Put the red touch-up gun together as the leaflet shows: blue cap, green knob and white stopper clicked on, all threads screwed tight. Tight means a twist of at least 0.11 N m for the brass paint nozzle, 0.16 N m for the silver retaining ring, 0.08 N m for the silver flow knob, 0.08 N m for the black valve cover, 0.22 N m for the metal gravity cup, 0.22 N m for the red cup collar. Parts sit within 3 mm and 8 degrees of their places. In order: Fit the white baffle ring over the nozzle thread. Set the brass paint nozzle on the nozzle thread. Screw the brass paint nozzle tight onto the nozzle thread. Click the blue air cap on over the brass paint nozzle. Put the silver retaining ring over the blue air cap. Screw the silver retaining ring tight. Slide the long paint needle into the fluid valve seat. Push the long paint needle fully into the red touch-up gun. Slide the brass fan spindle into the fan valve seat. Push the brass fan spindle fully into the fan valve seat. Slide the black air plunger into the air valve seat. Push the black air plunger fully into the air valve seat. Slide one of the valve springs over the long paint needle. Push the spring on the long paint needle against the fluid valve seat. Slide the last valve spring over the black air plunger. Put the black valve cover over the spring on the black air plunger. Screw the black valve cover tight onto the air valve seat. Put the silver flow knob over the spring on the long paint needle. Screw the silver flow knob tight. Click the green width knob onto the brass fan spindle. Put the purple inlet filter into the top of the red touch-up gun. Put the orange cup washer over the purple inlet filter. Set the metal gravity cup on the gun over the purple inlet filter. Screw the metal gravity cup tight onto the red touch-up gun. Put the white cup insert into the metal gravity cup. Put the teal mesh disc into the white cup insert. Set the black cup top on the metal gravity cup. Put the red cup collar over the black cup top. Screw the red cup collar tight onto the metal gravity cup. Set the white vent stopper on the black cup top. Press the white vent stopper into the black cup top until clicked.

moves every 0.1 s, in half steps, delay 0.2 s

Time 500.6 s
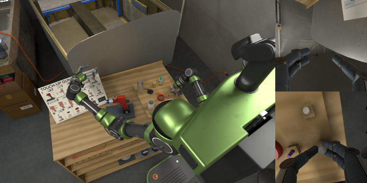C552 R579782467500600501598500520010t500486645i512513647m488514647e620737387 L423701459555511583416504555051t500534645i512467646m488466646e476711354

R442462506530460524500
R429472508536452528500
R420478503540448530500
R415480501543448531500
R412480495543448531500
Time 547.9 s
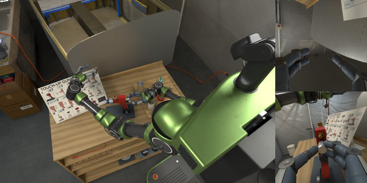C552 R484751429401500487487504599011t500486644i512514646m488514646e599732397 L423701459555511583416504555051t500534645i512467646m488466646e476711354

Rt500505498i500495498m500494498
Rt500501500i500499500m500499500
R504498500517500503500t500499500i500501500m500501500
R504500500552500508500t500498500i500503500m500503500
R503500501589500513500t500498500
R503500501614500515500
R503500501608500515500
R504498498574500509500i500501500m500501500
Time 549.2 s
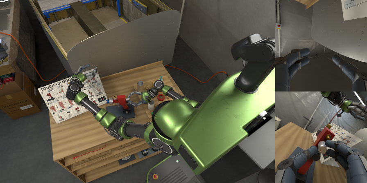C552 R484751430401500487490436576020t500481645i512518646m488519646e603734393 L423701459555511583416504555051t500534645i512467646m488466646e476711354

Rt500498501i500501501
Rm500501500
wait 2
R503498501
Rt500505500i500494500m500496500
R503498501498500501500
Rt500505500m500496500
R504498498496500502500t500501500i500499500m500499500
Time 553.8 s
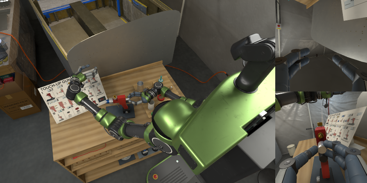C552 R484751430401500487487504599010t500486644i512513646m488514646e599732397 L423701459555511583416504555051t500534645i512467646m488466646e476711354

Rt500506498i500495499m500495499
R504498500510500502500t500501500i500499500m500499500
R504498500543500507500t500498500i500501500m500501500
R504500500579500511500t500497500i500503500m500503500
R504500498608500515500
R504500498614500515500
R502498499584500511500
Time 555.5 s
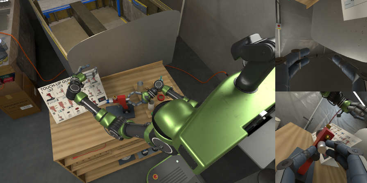C552 R484751430401500487490437577017t500482645i512516646m488516647e603733393 L423701459555511583416504555051t500534645i512467646m488466646e476711354

R504498498423500490500t500504499i500497499m500496499
R504496498393500486500t500507497i500495498m500494497
R504496498386498485500t500508497i500494498m500493497
R504496498416498489500t500509497i500493498m500491497
R504496500455498496500
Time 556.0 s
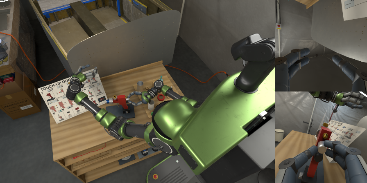C552 R484751430401500487488475596012t500485644i512514646m488515646e600732396 L423701459555511583416504555051t500534645i512467646m488466646e476711354

hold
R504498498t500509497m500491497
R504498498500500500500
Rt500509496i500493497
hold
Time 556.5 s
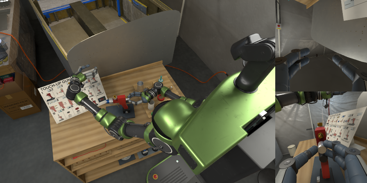C552 R484750430401500486486504599011t500485645i512513646m488514646e599732397 L423701459555511583416504555051t500534645i512467646m488466646e476711354

Rt500510496m500490496
Rt500505498i500496498m500495498
R504498498503500501500t500500501i500500501m500500501
R504498498524500505500t500498500i500502500m500502500
R504500498561500508500t500497500i500503500m500503500
R502500499595502512500t500497499i500503499m500503499
R503502501617502516500i500502500
R504500500602500513500t500499500i500503500m500502500
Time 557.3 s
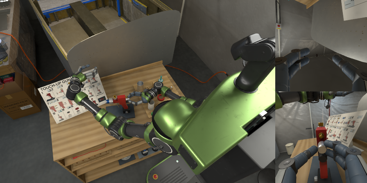C552 R484751430401500487487485598016t500483645i512516646m488517647e600732396 L423701459555511583417504555051t500534645i512467646m488466646e476711354

R504498500565500508500t500499501
Rt500498501
R502498499507500501500
hold
hold
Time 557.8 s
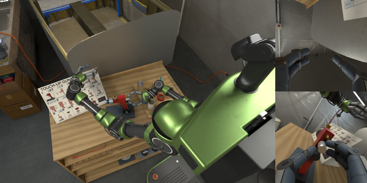C552 R485751430401500487490436576021t500480645i512519646m488519646e603734393 L423701459555511583416504555051t500534645i512467646m488466646e476711354

Rt500504500i500497500m500496500
R504498498497500499500i500496500m500495500
R504498500496500500500t500504500
R503498501490500498500t500504500i500496500m500497500
R502498499458500495500t500502499i500499500m500498499
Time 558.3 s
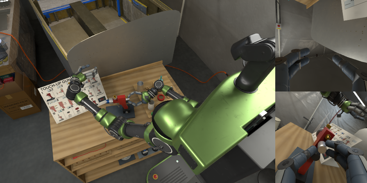C552 R484751430401500487490436577016t500483645i512516646m488516647e603734393 L423701459555511583416504555051t500534645i512467646m488466646e476711354

R502496499423500490500t500506498i500497499m500495498
R504496498393500486500t500508496i500496498m500494497
R504496498389500486500i500495498m500493498
R504496498416500489500t500509497i500494498m500492498
hold
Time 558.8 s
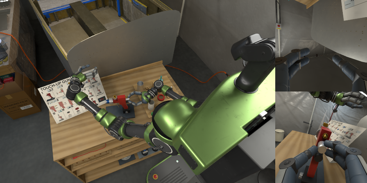C552 R484751430401500487487476596012t500485645i512514646m488515646e600732396 L423701459555511583416504555051t500534645i512467646m488466646e476711354

Rt500509497m500492497
Ri500494498
Rm500491497
Rt500510496
Rt500505498i500497499m500496498
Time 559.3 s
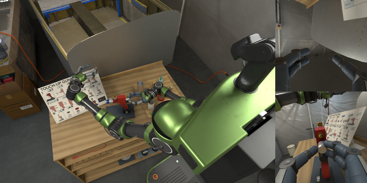C552 R484751430401500487487504599011t500485645i512514646m488514646e600732396 L423701459555511583416504555051t500534645i512467646m488466646e476711354

Rt500499500i500500501m500501500
R504498500521500504500t500498500i500502500m500502500
R504500500561500508500t500497500i500503500m500503500
R502500499596500514500t500497500i500503499
R502500499617500516500t500498500m500502500
R502500499602500513500i500501500m500502500
R504498500565500508500t500499500i500501501
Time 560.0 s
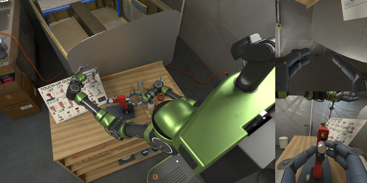C552 R484751430401499487489461591019t500481645i512517646m488518647e601733395 L423701459555511583417504555051t500534645i512467646m488466646e476711354

Rt500499500i500501501
Ri500501501m500501500
Rt500499500i500501500
R502500499500500500500
hold
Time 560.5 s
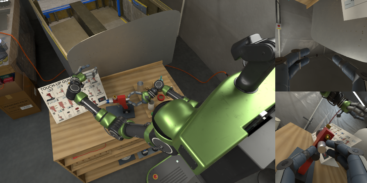C552 R485751430401499487490436576021t500480645i512519647m488519647e603734393 L423701459555511583416504555051t500534645i512467646m488466646e476711354

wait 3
Rt500504500i500496500m500495500
R502498499497500499500
Ri500496500m500495500
R504498498490500498500i500499500m500499500
R504496498461500496500t500504499i500497499m500496499
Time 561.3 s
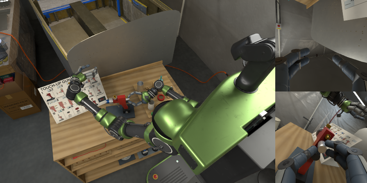C552 R484751430401500487490437577015t500483645i512516646m488516647e603733393 L423701459555511583416504555051t500534645i512467646m488466646e476711354

R504496498423500490500t500509497i500493498m500493497
R504496498393500486500t500506498i500495498m500494498
R504496498386498485500t500506497i500495498m500493497
R504496498416498489500t500507497
R504496498455498496500i500494498m500492497
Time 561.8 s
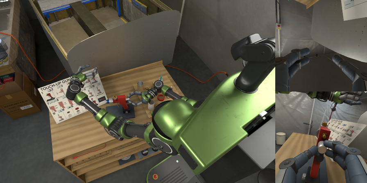C552 R484751430401500487487484598012t500485644i512514646m488514646e600732396 L423701459555511583416504555051t500534645i512467646m488466646e476711354

R504496498485500500500
Rm500493498
hold
Rt500509497i500494498m500492497
Rt500504499i500497499m500496499
R504498500503500501500t500499500i500499500m500500499
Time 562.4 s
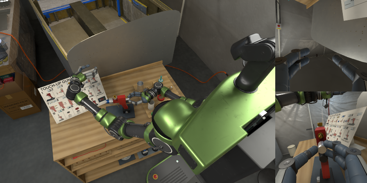C552 R484751430401499487487504599011t500485644i512514646m488514646e599732397 L423701459555511583416504555051t500534645i512467646m488466646e476711354

R504498500523500503500t500498500i500502500m500501500
R504498498561500508500t500497500i500503500m500503500
R504500498595500512500
R504502498617500516500
R504502500602500513500
R503500501565500508500i500501500m500501500
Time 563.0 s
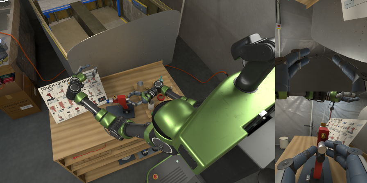C552 R484751430401499487488461591018t500482645i512517646m488518646e601733395 L423701459555511583417504555051t500534645i512467646m488466646e476711354

Rt500499500i500502500
Rt500498500m500501500
Rt500498501m500501500
Ri500501501m500501500
Rt500502501i500497501m500496500
Rt500504500
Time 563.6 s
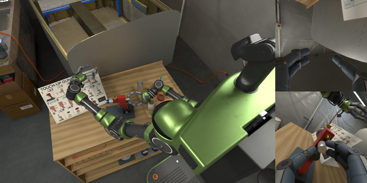C552 R484751430401500486490436576022t500480645i512519646m488519646e602733393 L423701459555511583416504555051t500534645i512467646m488466646e476711354

R504498498498500501500t500505500i500495500m500495500
Rt500502499i500498499m500499499
R504498498491500500500t500505498i500495498m500496499
R504498498458500495500t500509496i500493497m500493497
R504496498423500489500
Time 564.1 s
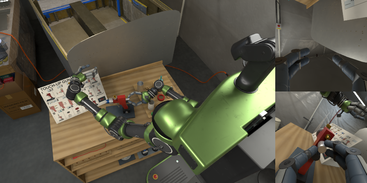C552 R484751430401499486490437577014t500484645i512515646m488515646e602733393 L423701459555511583416504555051t500534645i512467646m488466646e476711354

R504496498393500486500m500493498
R504494498388500484500i500494498m500493498
R504496500416500489500t500508497i500493498
R504496500
R504496500485500500500m500492497
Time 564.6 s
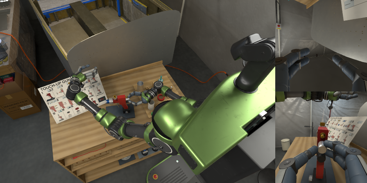C552 R484751430401500487487497599011t500485644i512514646m488514646e600732396 L423701459555511583416504555051t500534645i512467646m488466646e476711354

Rt500509497
hold
Rt500510496i500492497m500491497
Rt500505498i500496498m500495498
Rt500500499i500501500m500500501
R504498498523500503500t500498500i500502500m500502500
R504498498561500508500t500497500i500503500m500503500
